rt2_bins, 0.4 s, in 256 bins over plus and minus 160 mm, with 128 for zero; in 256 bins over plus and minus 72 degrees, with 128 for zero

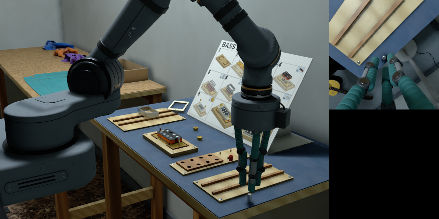R 466 -195 51, 0 0 -100, 100 -4 0, 21. Base. Camera -104 -839 493, 46 83 -31, 88 -48 -1

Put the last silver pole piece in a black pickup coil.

0 128 127 114 128 128 129 213 128 128 128
